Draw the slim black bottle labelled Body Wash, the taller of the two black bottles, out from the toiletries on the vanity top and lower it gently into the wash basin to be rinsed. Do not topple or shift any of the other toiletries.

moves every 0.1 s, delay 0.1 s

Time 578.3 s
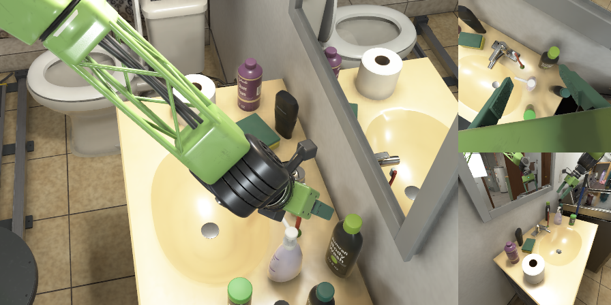C551 R536702381545581537578483440090e421581390

R514508481511514501500
R519515483510513501500
R523520486509512500500
R515514491506508500500
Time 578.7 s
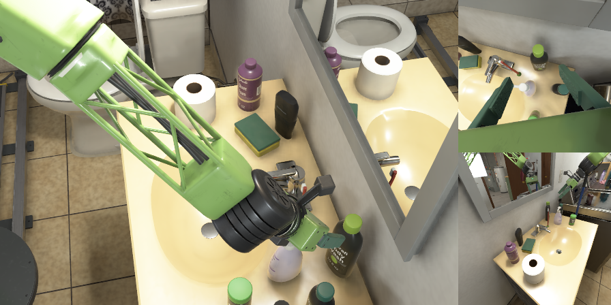C551 R543706373552576539564496423090e425589384

hold
hold
R500501501
hold
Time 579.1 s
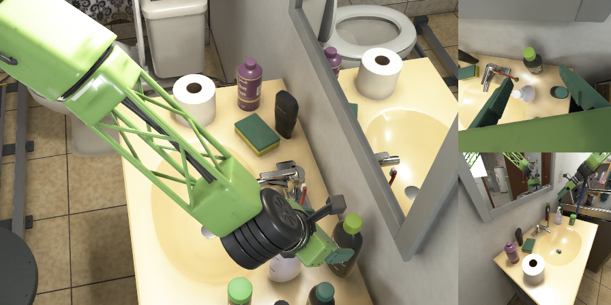C551 R547709371554574539558500419090e427593382

hold
R509518510
R518537520
R524547524
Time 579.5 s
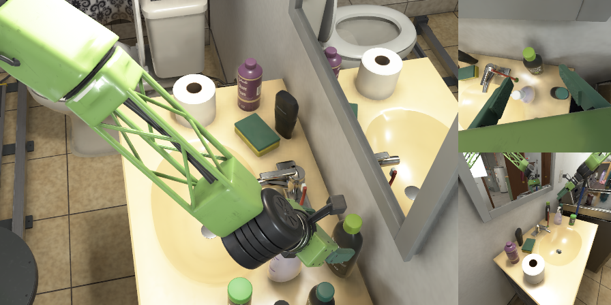C551 R547710371555574539558500419090e429595382

R522540523
R521533519499500499500
R519529515
R514521511
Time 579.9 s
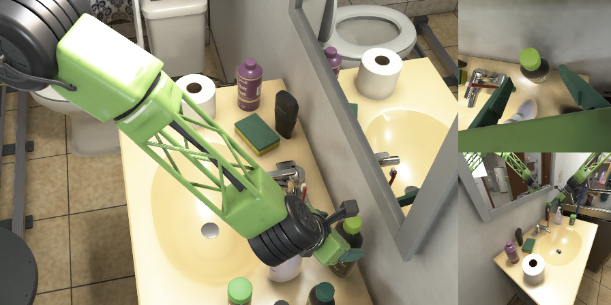C551 R558730382554574539559500419090e440609387

R510515508500500500500
R506507504
hold
R500500500
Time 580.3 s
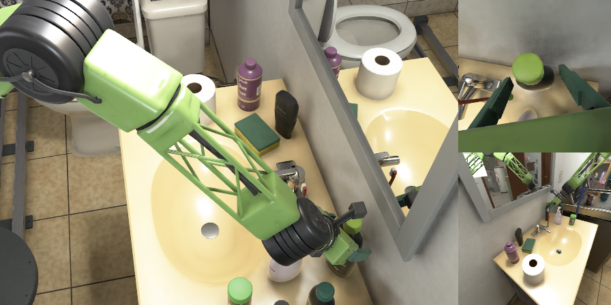C551 R563737386554574539559500419090e444616389

hold
hold
hold
R500500500500500500460
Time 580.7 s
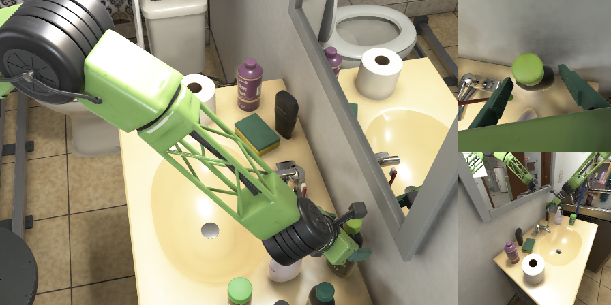C551 R563737386554574539559500419090e444616389

R500500500500500500460
R500500500500500500460
R500500500500500500460
R500500500500500500460
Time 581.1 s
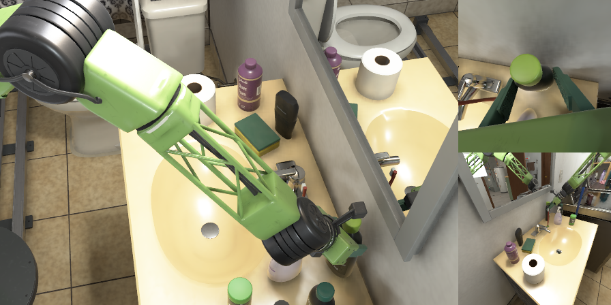C551 R563737386554574539559500419068e444616389

R500500500500500500490
R499496499500500500490
R497487498500500500490
R494476498
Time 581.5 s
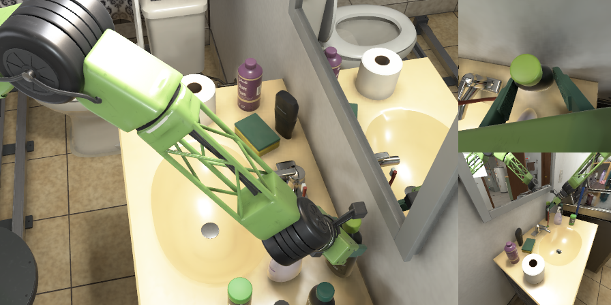C551 R562737385554574539559500419067e444616388

R492468497
R490461498
R487454500
R483450503
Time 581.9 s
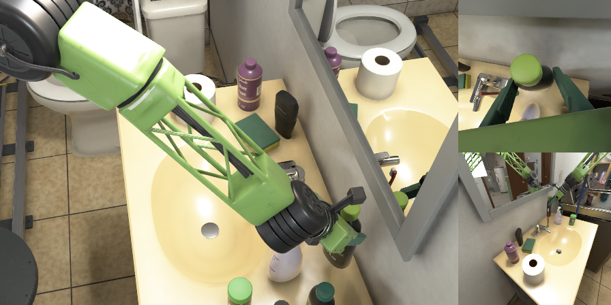C551 R559722385554574539559500419067e439606389

R481451505501500499500
R479453508
R476454511500500500500
R471458516499499501500
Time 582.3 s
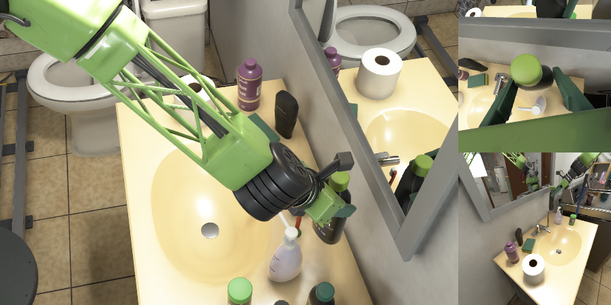C551 R551704387555574540559500419067e428589392

R467465520497498502500
R473476516497498502500
R487488509
R498498502500499501500
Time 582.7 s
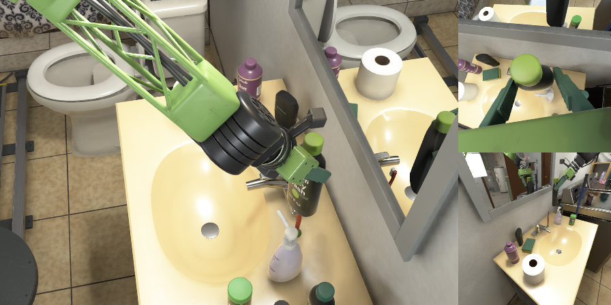C551 R538687394553576538560498420067e416572399

hold
hold
R487501509494499504500
R474504518487497508500
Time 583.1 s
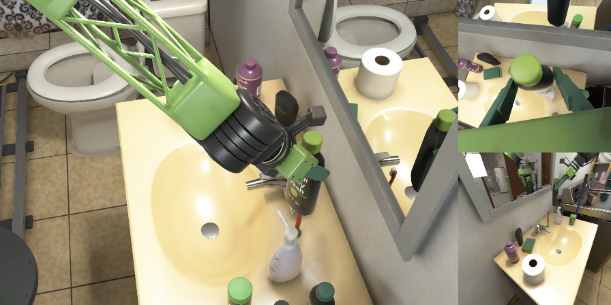C551 R537688394551577537561498421067e415572399

R469504523484496509500
R471508520484496509500
R473513519485496509500
R473514520485495508500
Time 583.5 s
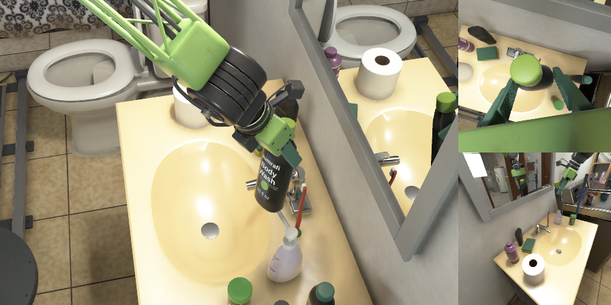C551 R525692403538590520566489426067e411565410

R475518520484493507500
R477523518484492507500
R479526517484492507500
R480528516485491506500
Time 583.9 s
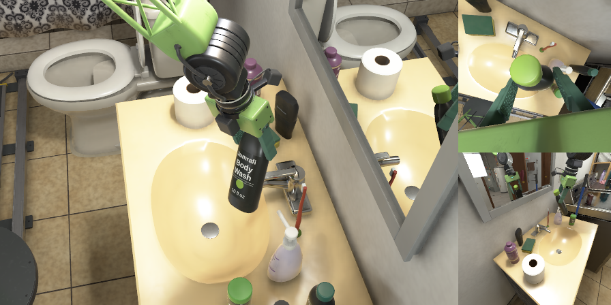C551 R514700411527596502575480437067e410563420

R480531515485490506500
R480534513486489506500
R482537514487488506500
R482539514488487506500
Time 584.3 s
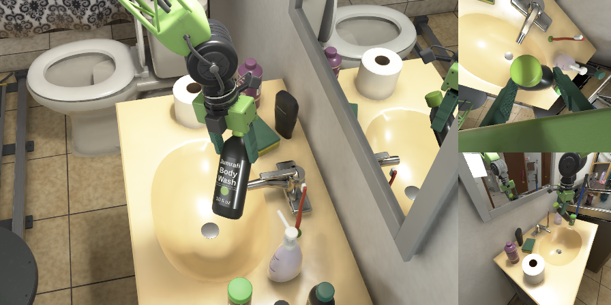C551 R506713417521597486584475452067e415566430

R481540514488487506500
R482542515489486507500
R482543515491486507500
R483544515492486508500
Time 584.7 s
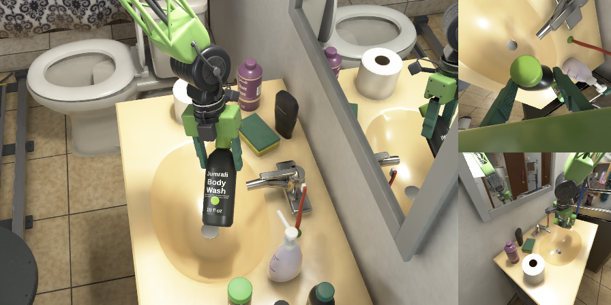C551 R498733424516595472595478478067e424575439

R483544514492485508500
R485546515492485508500
R486547514493486508500
R488547513494486508500
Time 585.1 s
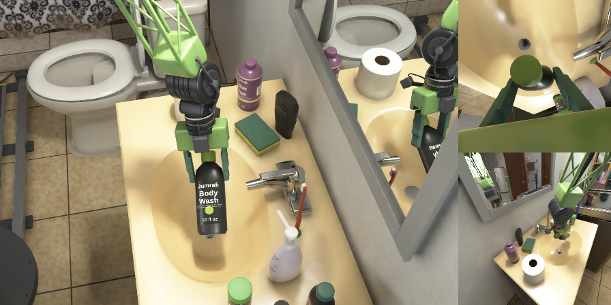C551 R491751429512593466599487499067e434587447

R490546511494488507500
R493543510495490505500
R496536508497493503500
R498527506499497502500
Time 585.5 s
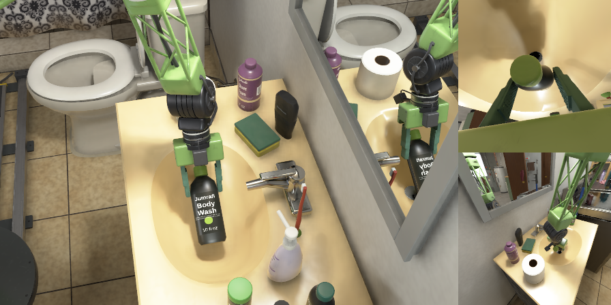C551 R487774435509591460598499520067e444604455

R499519505499499501500
R499514504
R498512504
R499512504
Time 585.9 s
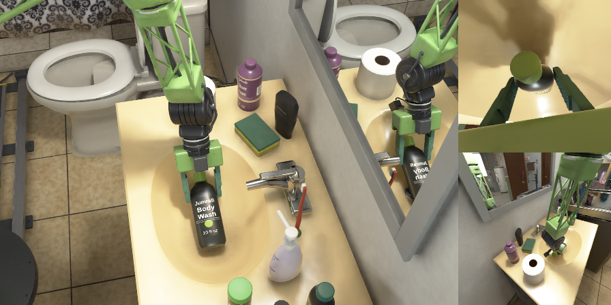C551 R487781437509590458598500522068e449613459

R499512504
R499513504
R498513504
R498511504
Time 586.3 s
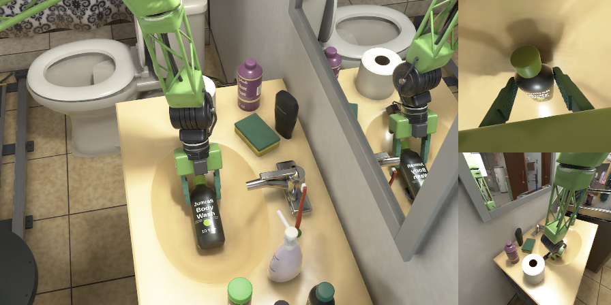C551 R486787439509591459598500521067e451617460

R499507503501500500500
hold
hold
R499508502502500500515
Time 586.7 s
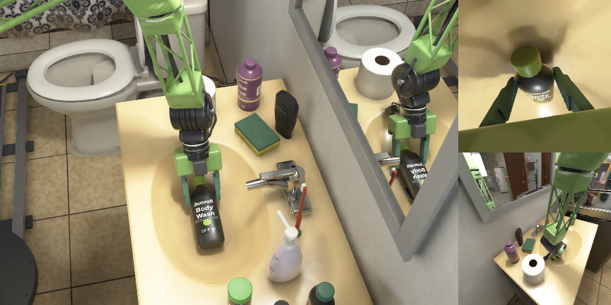C551 R486788439509590458598500521067e451619461

hold
hold
hold
hold
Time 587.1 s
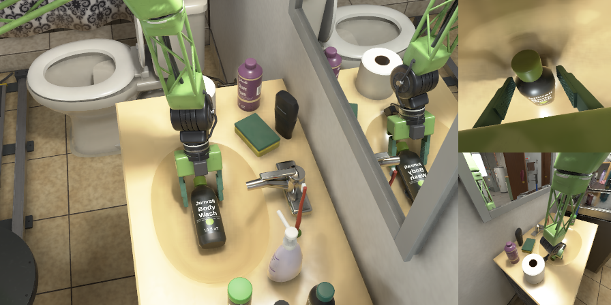C551 R486789440509591459598500522080e452620462

hold
R499496501
R498486504500500500500
R498474506
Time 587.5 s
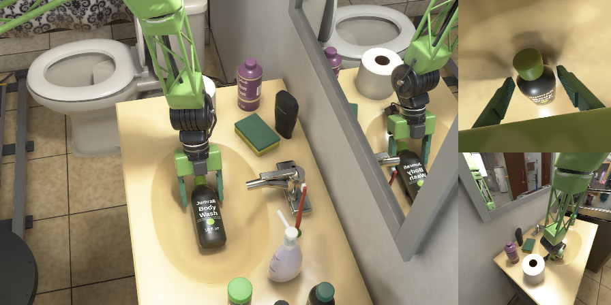C551 R486788440509591459598500521082e452619462

R499467506
R500463503
R500459501
R500456498
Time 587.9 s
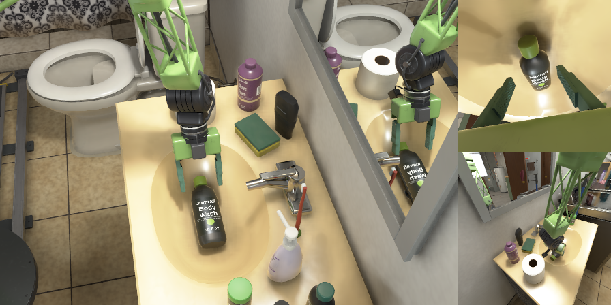C551 R485773442509591459598500522082e445608462

R500456497
R501457496
R501456495
R501466495
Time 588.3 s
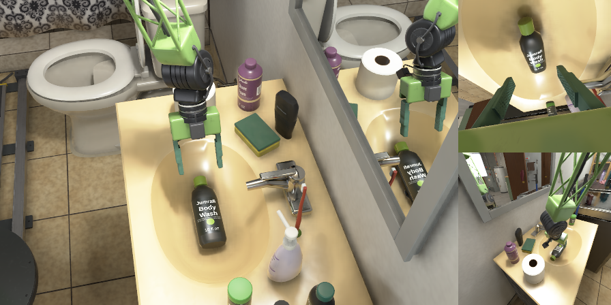C551 R485756441509591459598500522082e436592460

R500484497
hold
hold
hold
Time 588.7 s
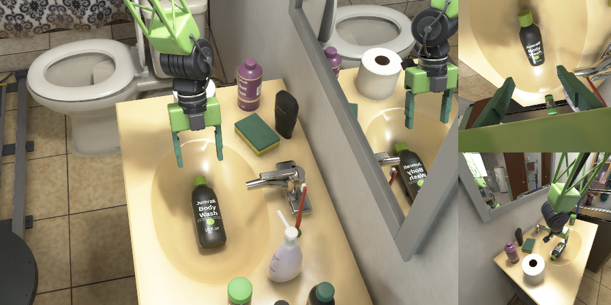C551 R486747440509591459598500522082e431585458

hold
hold
hold
hold
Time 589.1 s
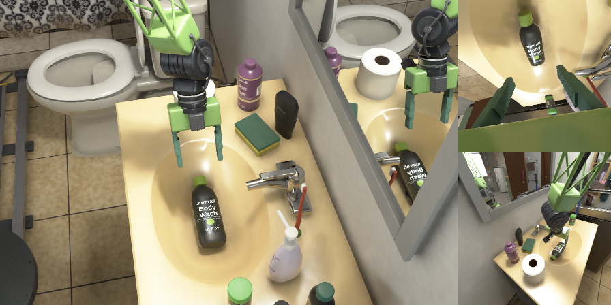C551 R486747440509591459598500522082e431585458

hold
hold
hold
hold
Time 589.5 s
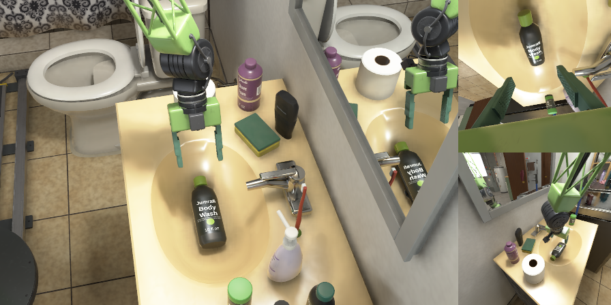C551 R486747440509591459598500522082e431585458

done
